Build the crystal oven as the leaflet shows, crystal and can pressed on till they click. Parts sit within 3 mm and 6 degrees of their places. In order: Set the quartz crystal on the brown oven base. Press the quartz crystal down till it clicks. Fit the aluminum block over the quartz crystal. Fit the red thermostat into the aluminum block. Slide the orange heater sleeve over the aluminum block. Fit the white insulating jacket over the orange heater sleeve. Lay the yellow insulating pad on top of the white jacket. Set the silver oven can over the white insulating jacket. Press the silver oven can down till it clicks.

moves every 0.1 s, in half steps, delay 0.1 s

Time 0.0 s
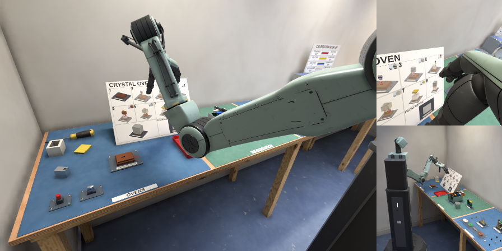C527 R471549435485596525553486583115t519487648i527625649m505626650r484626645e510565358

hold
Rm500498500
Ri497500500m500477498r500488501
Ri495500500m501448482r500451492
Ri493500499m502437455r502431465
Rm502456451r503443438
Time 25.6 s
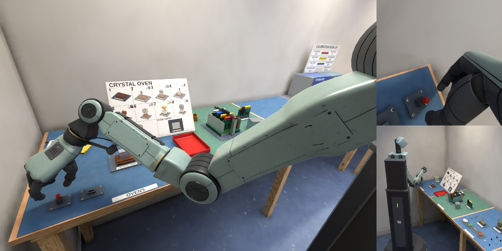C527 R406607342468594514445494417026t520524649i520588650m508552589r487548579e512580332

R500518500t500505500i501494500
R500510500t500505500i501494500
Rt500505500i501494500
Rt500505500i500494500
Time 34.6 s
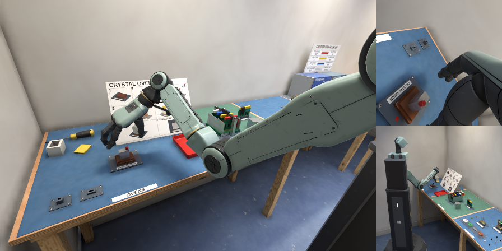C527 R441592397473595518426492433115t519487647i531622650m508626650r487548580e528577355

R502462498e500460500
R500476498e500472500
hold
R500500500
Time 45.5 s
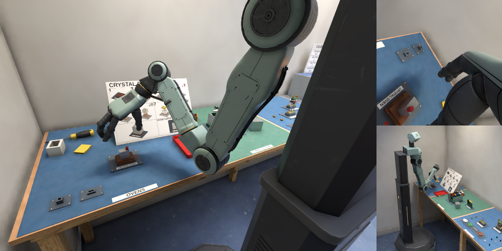C527 R440586395474595518427492433115t519487647i531623650m508626650r487548580e523590368

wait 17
R514490516500506502500t500506502i500499500m500499500
R531482537498512504500t500510502i500496500m500496500
R544480553498516506500t500512501i500494500m500492500
R554482568498522506500t500511500i500494499m500490500
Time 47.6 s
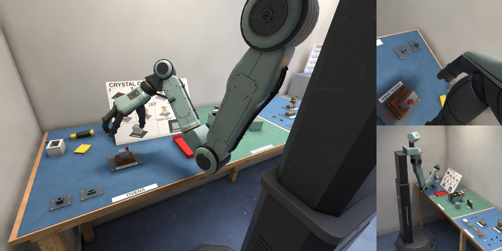C527 R446583403472594519422489439102t519497649i530617652m508621650r487548580e525590370

R564482576498524508500t500509499m500490500
R570482580498526508500t500509500i500494499m500490500
R572482584498526508500t500510500i500492499m500489500
R571482586498526506500t500511500i500490500m500489500
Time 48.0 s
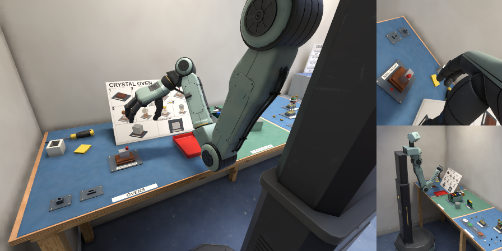C527 R459579418470593521413483453082t519508649i530609650m508609650r487548580e530590372

R571482586498526506500t500503500i501490500m500489500
R574482584498526506500t500502500i501495500m501495500
R576482584498526506500t500502500i500496500m501495500
R576482584498524504500t500501500i500499500m500499500
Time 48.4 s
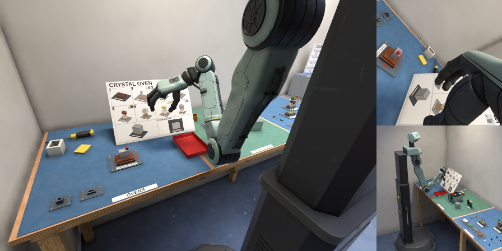C527 R475575437469592525407477471065t519515649i531599650m508598650r487548580e535589378

R578482582498522504500t500504500i500497500m500497500r500500498
R580482582500522502500t500501500m500499500r500500501
R580480584500522502500t500502500m500498500r500500501
R582480582500522502500t500499500m500500499r500500501
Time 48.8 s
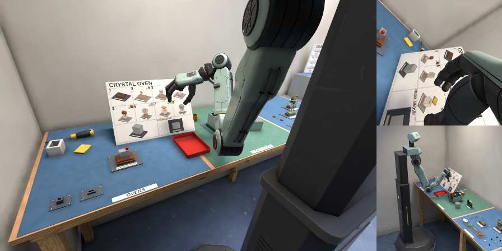C527 R492571455470591528405473487059t519517649i531596650m508595650r487548579e540587387

R582482582498520500500
R582482584498520498500
R581486588498518496500m500500501
R577490588496516494500
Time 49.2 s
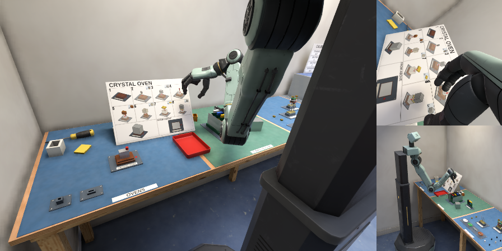C527 R511567474474592531404472502060t519517649i531595650m508595649r487548580e547582398

R565498590492514492500t500501500
R549510590488510492500
R526526583484506492500
R500542572480502489500
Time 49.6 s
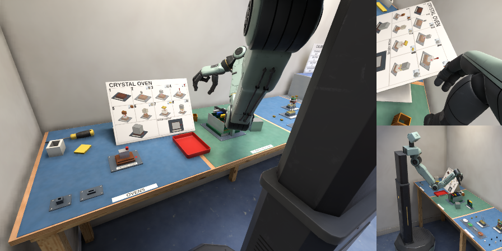C527 R525568493481595525403477513059t519517649i531595650m508595650r487548580e553573411

R478562557480496489500
R467576547480494491500
R465584535482496493500
R469582523486496496500
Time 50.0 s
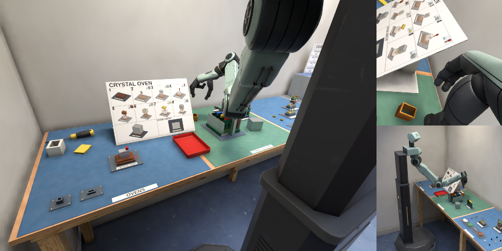C527 R521582505486599508402485513059t519517649i531595650m508595650r487548580e551564422

R480576511492496498500
R486566506
R490552504500500498500
R494538502
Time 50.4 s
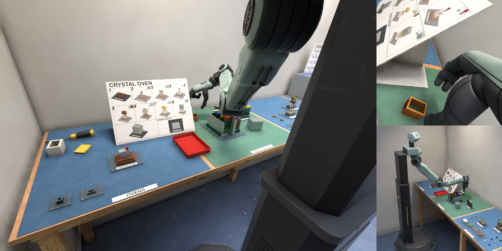C527 R517598507488599502402487512059t519517649i531595650m508595650r487548580e548563424

R496524500500500500500
R498514498
R500506500
hold
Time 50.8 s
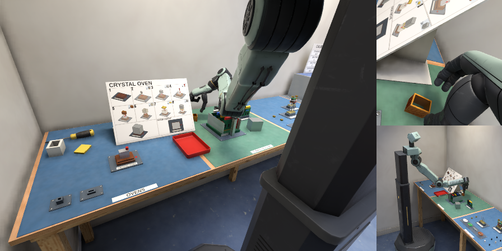C527 R516603507488599501401488512059t519517649i531595650m508595650r487548580e548563423

hold
R498506490500490500500t500501500i500498500m500498500
R499512480500480500500t500505500i500495500m500494500
R499524480500482500500i500495500
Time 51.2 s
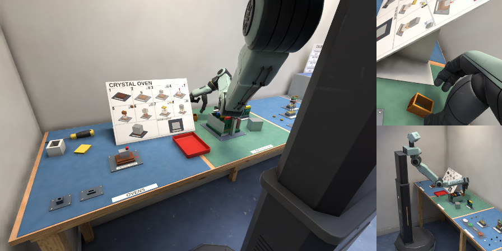C527 R516604506488599501401488507057t519518649i531594650m508594650r487548580e548563423

R498534486500486500500t500504500i500495500m500494500
R498536492t500504500i500494500m500494500
R498528498t500504500i500494500m500494500
R500520500t500504500i500494500m500494500
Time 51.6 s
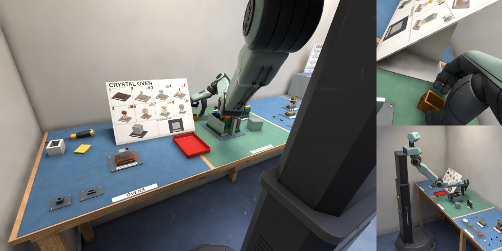C527 R516611503488599500401488498043t520524649i531587650m508585650r487548580e547563423

R500512500t500504500i500494500m500494500
Rt500505500i500494500m500494500
Rt500505500i500494500m500494500
Rt500505500i500494500m500494500
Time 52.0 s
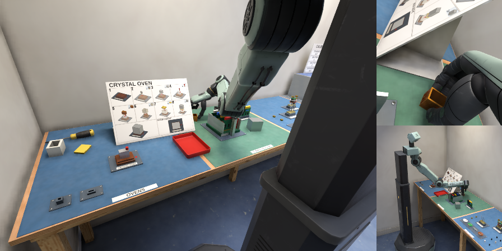C527 R516613503488599500401488498030t520529649i531579650m508578650r487548580e547563423

Rt500505500i500494500m500494500
Rt499500500i500497500m500499500
Rt500505498i499498499m500498498r500500499
Rt500510497i499497498m500496497r500500497
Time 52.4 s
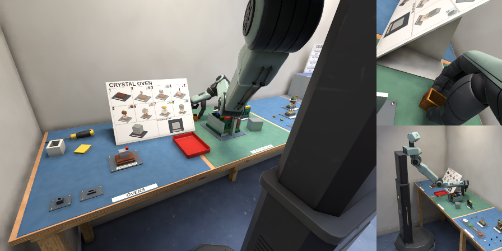C527 R516613503488599500401488498026t520529649i531575651m508575651r487548580e547563423

Rt501513497i499496498m499494497r500500496
Rr500500496
Rr500500497
Rr500500497
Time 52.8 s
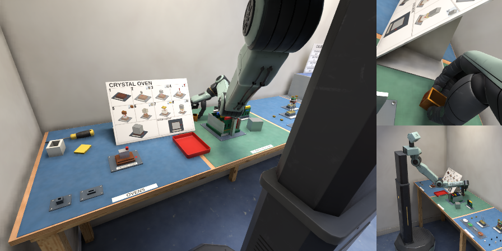C527 R516613503488599500401488498024t520531648i531575650m508574650r487549575e547563423

Rr500500497
R500496500r500501497
R500478498r500501497
R500456496
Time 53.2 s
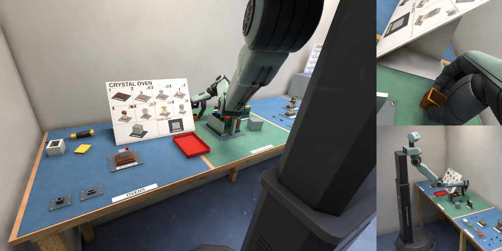C527 R516612503488599500401488498024t520531648i531575650m508574650r487549571e547563423

R504434490502504500500r500501497
R506422484504508500500
R507428474506514502500
R507440464506518504500r500501499
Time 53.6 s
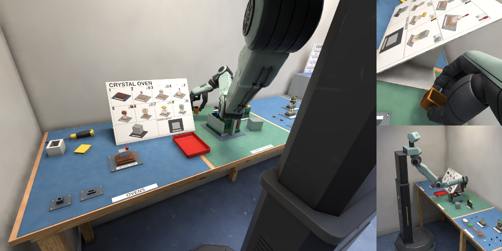C527 R517597501488599503401488503024t520531648i531575650m508574650r487550568e548565421

R507448458506518504500
R505456452508522504500
R502466444508526506500
R496474438508526506500
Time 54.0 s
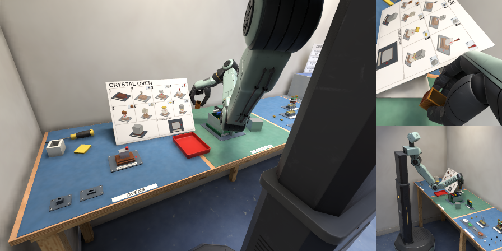C527 R518587491486598512403484518024t520531648i531575650m508574650r487551567e549574410

R486480432508528508500
R474486423506530510500
R456494419504530510500
R438500416500530510500
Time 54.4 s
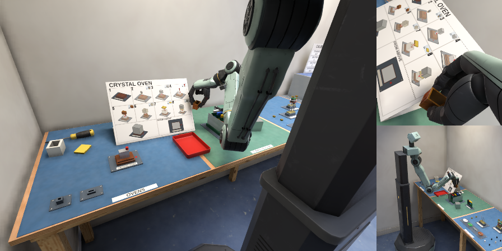C527 R514582476483596521410476538024t520531648i531575650m508574650r487551567e547585392

R426506416498526510500
R418508420496522508500
R418510426494520506500
R422510430494518506500
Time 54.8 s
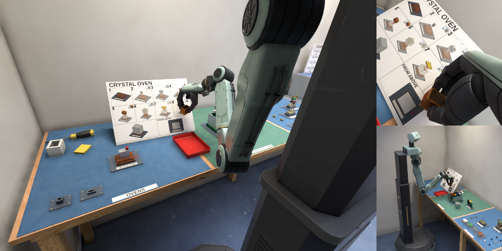C527 R497583457482596523421472555024t520531648i531575650m508574650r487551567e541591369

R426508434494514504500
R430508438494512504500
R434508442494512502500
R438506442494510502500
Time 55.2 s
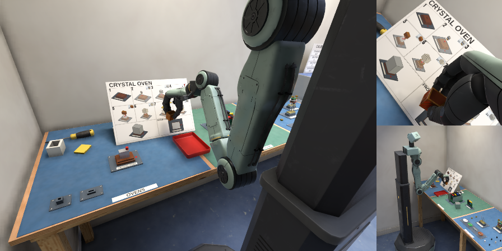C527 R481585443483596520429474565024t520531648i531575650m508574650r487551567e541593355

R442504442494510502500
R442504442494510500500
R442506442494510498500t500511498m500495499
R444506442494510498500
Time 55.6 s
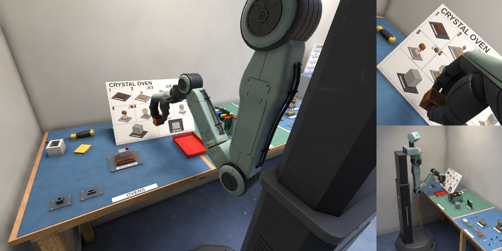C527 R468587430485597517435477572024t520531648i531575650m508574650r487551567e543593351

R444504440494510500500
R444504438492510498500
R442506438492510498500
R440508436494510498500
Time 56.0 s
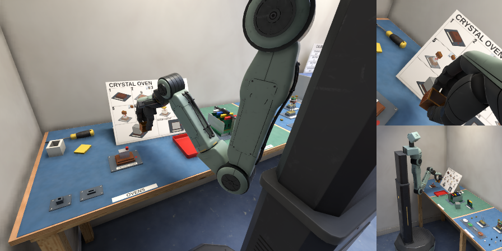C527 R455588416488598514441481579024t519532649i531575650m508575650r487551567e540593352

R442508436494510496500
R448510438492510496500
R456514447494508496500
R463516457496506496500
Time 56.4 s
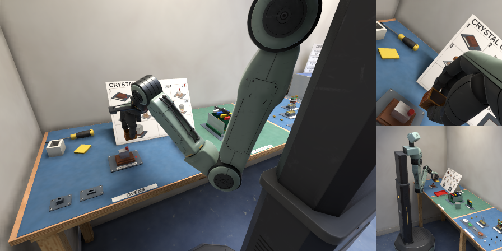C527 R443590402492599511447486584024t519532649i531575650m508575650r487551567e532592354

R475516469496504498500
R485516482496504500500
R492514492498502500500
R498508498
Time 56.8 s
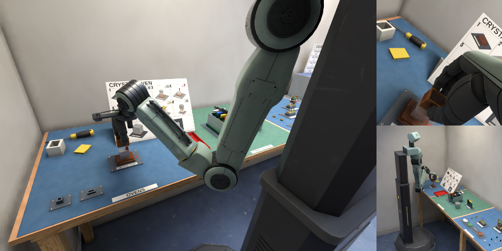C527 R438594396494599509450489586024t519532649i531575650m508575650r487551567e528592354

R500504500
hold
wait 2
R500502500500500498500
R500504500502502496500
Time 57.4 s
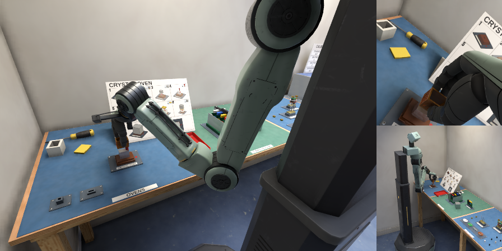C527 R438595396494599509450489586024t519532649i531575650m508575650r487551567e529592354

R500504500
R500504500
R502504500
R502506500
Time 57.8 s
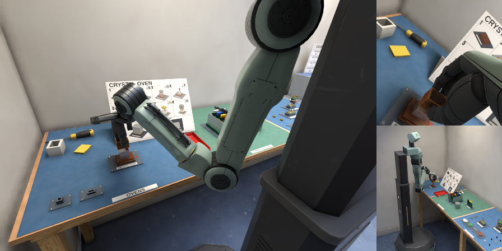C527 R438596396496599510451489586024t519532649i531575650m508575650r487551567e528592354

R500506500
R500508500
R500510500
R500510500
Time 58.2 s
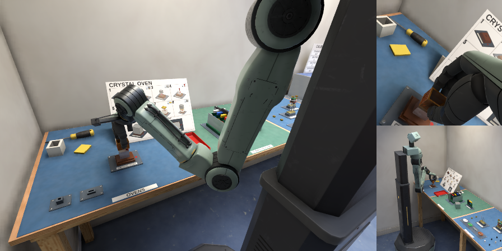C527 R438597396496599510451489586024t519532649i531575650m508575650r487551567e529592353

R500510500
R500512500
R500510500
R500508500
